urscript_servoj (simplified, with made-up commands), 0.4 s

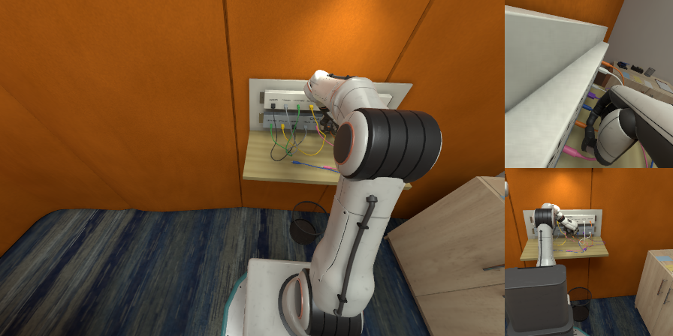R joints 3 20 87 -63 75 89, 708 -163 938, 28 -1 -96, -3 -100 0, 0, tips 23 58 154, 26 78 157, 9 64 89, -14 61 80, -31 60 73. Torso joints 353. Base. Camera 16 162 1418, 67 4 -74, 7 -100 0
servoj([0.0503, 0.3498, 1.5127, -1.0936, 1.3055, 1.5579])
rq_move(255)
set_thumb([0.023, 0.058, 0.154])
set_index([0.026, 0.078, 0.157])
set_middle([0.009, 0.064, 0.089])
set_ring([-0.014, 0.061, 0.080])
set_little([-0.031, 0.060, 0.073])
set_torso([0.353])
set_base([0.000, 0.000, 0.0000])

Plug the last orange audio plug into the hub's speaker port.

servoj([0.0508, 0.3250, 1.5448, -1.0939, 1.2846, 1.5629])
set_thumb([0.023, 0.056, 0.154])
set_index([0.026, 0.080, 0.158])
set_ring([-0.015, 0.061, 0.079])
set_little([-0.030, 0.060, 0.073])
set_base([0.001, 0.000, 0.0008])
